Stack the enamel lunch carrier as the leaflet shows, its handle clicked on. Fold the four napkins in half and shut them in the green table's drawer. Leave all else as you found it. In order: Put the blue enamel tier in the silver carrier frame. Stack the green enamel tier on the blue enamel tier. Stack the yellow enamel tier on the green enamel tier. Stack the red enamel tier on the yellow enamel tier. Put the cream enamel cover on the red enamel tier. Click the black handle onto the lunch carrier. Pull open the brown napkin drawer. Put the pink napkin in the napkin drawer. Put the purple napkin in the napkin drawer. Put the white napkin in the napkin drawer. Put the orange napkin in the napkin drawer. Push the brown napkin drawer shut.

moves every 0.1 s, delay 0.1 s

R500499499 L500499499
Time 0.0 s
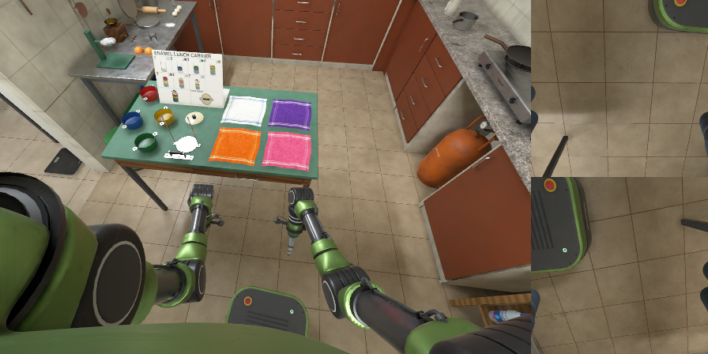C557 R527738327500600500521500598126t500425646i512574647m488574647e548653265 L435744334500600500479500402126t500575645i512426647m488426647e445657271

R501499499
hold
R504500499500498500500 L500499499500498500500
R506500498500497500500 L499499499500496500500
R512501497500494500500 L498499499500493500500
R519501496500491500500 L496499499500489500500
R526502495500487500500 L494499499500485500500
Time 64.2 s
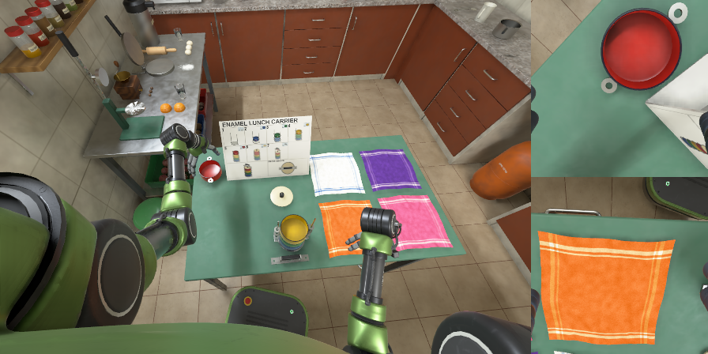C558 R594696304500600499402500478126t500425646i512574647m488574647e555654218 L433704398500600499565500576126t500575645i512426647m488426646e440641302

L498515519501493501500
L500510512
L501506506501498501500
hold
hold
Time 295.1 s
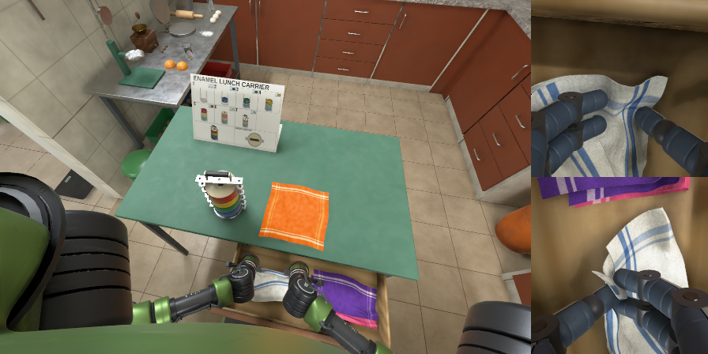C558 R524727276500600500478500403000t500494644i512504646m488502645e584649205 L484738284500600499523501597019t500520645i512483646m488484646e406647240

Lt500497500i500504500m500505500
Lt500496500i500504500m500505500
Lt500496500i500504500m500505500
Li500504500m500505500
Lt500497500i500504500m500505500
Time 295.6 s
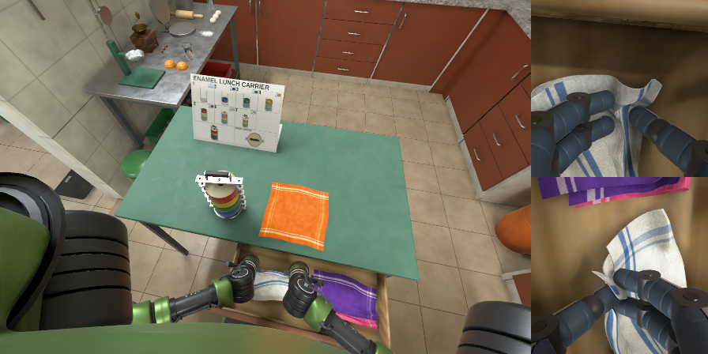C558 R524727276500600500478500403000t500494644i512504646m488502645e584649205 L484738284500600499523501597008t500515645i512489646m488491646e406647240

Lt500497500i500504500m500505500
Lt500497501i500504500m500505500
Lt500496501i500504500m500505500
Lt500496500i500505500m500506500
Lt500501500i500505500m500506499
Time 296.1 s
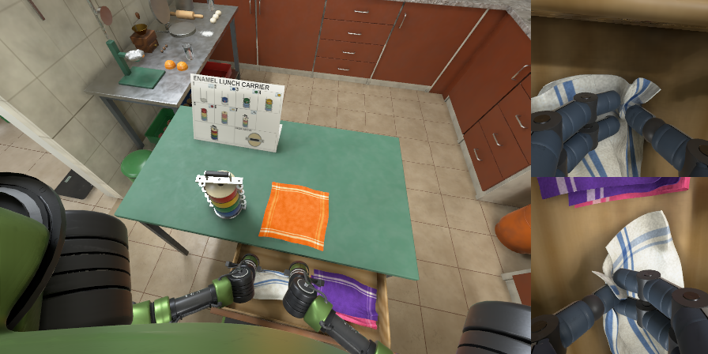C558 R526724276500600500478500402000t500494644i512504646m488502645e586646206 L485735284500600499522501598002t500513646i512493647m488494648e408645239

Li500506500m500502499
Lt500500499i500507499
Lt500484493i500511494m500513494
Lt500470484i500520488m500524487
Lt500463475i500526482m500530481
Lt500466477i500526483m500527482
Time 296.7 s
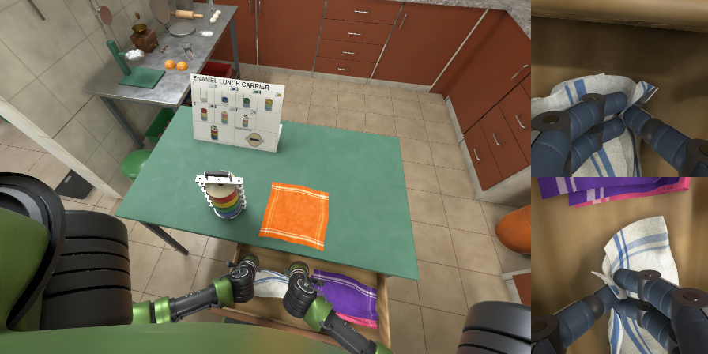C558 R526724276500600500478500402000t500494644i512504646m488502645e586646206 L485736284500600499522501598000t500510644i512498646m488499646e408645239

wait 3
L499501500
hold
L499499500
L499498500
L499496500
L500495500
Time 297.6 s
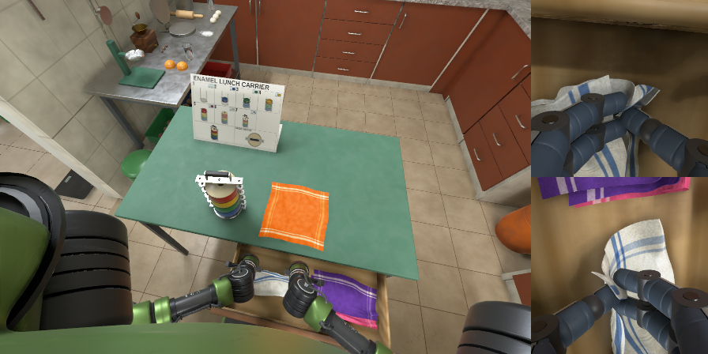C558 R524727276500600500478500403000t500494644i512504646m488502645e584649205 L483738284499600498523502597000t500509643i512498645m488500645e406647240

L500494499
L500493500
L500491500
L500489501501500500500
L500487500
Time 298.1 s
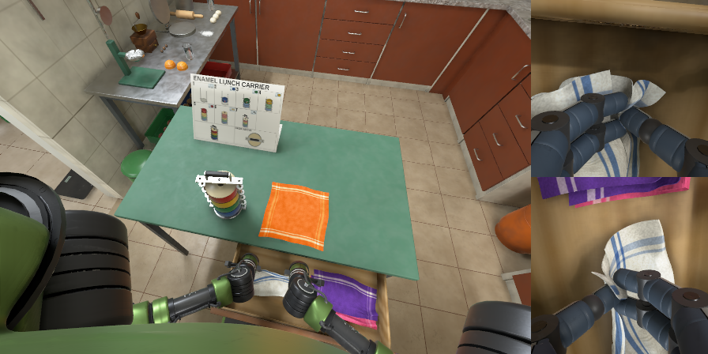C558 R525727276500600500478500403000t500494644i512504646m488502645e584649205 L483735284499600498523502597000t500509643i512498645m488500645e405647239

L500487501
L501486501
L500487501501500500500
L500487501
L500489500
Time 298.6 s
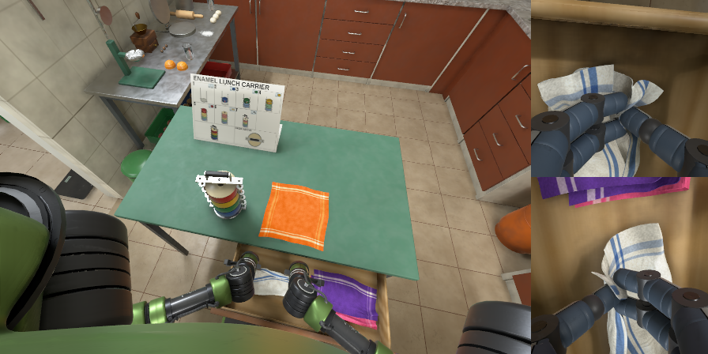C558 R525727276500600500478500403000t500494644i512504646m488502645e584649205 L483730285499600500523500597000t500509643i512498645m488500645e403646239

L501491500
L500494500
hold
hold
hold
